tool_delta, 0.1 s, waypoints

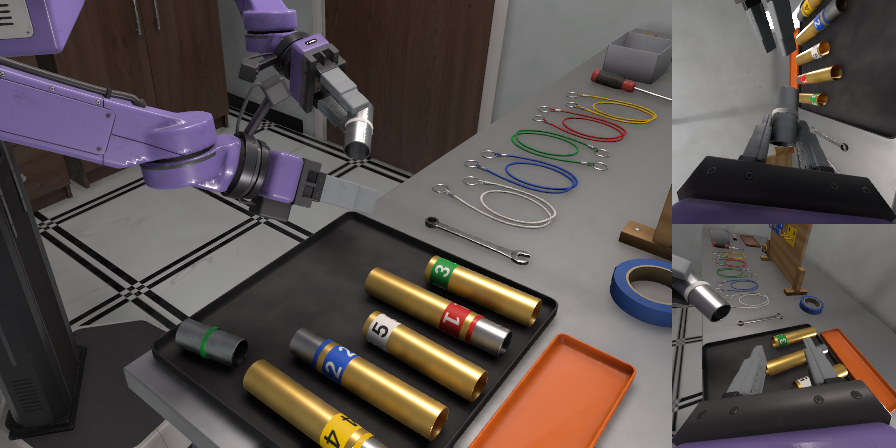R 16 378 616, 83 46 31, 49 -35 -80, 53. L 23 352 785, 59 33 -74, -10 93 34, 35. Camera 553, 0 56 83, 100 0 0

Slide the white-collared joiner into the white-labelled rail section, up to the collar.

R474522524480488525500 L500501500500500500490
